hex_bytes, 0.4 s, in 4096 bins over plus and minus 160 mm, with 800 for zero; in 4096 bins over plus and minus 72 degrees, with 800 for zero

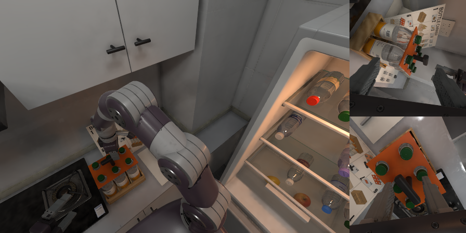R -271 636 384, -6 100 2, 26 4 -96, 50. L -418 694 173, 20 38 90, 7 -93 37, 94. Base. Head -36 46. Camera 1760, 0 72 69, 100 0 0

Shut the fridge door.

9A28457B985D7C09BEC33800800800800800800001800800800800800
